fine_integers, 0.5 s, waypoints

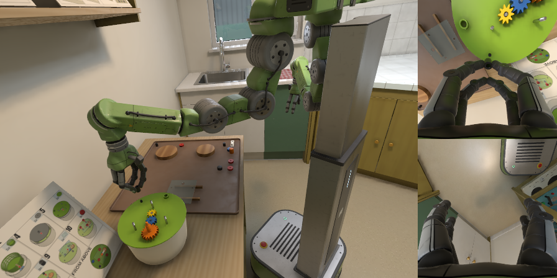R 251 -384 86, 0 0 -100, 0 100 0, 126, tips 18 -74 147, 18 74 147, -18 74 147, -18 -74 147. L 287 675 184, 0 -1 -100, -22 98 -1, 9, tips 18 14 146, 18 -12 146, -18 -6 146, -18 5 146. Base. Camera -328 855 647, 66 -57 -49, -70 -71 -12
25146,-38396,8560,-3,-31407,-5,12610,1842,-7385,14666,1842,7369,14672,-1842,7369,14672,-1842,-7368,14672,28749,67486,18384,3472,-31195,165,926,1820,1368,14625,1842,-1158,14625,-1842,-611,14582,-1842,531,14599,0,0,0

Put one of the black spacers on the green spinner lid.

25105,-38385,8580,-4,-31405,2,12610,1842,-7381,14668,1842,7362,14674,-1842,7362,14674,-1842,-7362,14675,21166,74657,18795,3474,-31189,7,0,1820,653,14364,1842,-153,14244,-1842,379,14154,-1842,-451,14182,-5,-1,-1
